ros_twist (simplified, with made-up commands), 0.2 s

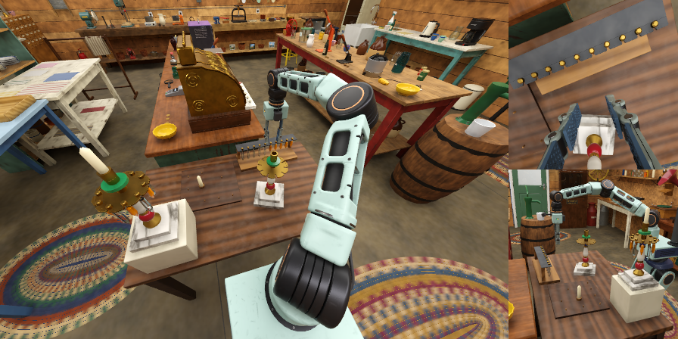R 630 -156 1003, 0 0 -100, -9 -100 0, 44. Base. Camera -4 114 1523, 65 -18 -74, -27 -96 0

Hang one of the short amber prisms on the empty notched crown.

twist: {linear: {x: 0.000, y: 0.000, z: 0.000}, angular: {x: 0.00, y: 0.00, z: 0.00}}
gripper: {position: 0.044}
cmd_vel: {linear: {x: 0.090, y: -0.143}, angular: {z: 0.01}}
